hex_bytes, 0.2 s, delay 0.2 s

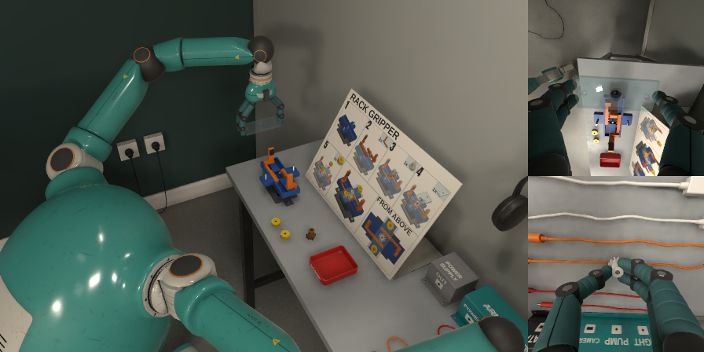R 359 899 346, 0 100 0, -50 0 87, 5, tips 0 -13 145, 12 10 147, -12 9 146. L -11 795 1091, 0 100 0, 91 1 42, 107, tips 0 62 146, 12 -62 147, -12 -62 147. Base. Camera 946, 0 68 74, 100 0 0

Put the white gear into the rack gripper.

7F18785CA7FF7F4784FFF8008227F28007F18008007EE7FE800800800800800800450800800800800800800800800800800800800
